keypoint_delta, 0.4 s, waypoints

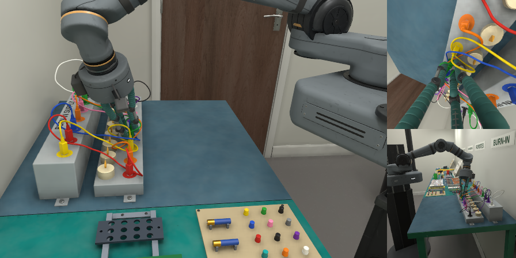R -143 352 697, 15 91 40, -31 42 -85, 22. Base. Camera 415, 3 44 90, 100 -6 0

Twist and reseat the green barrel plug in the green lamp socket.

R498407464499500500499500500 B500500500
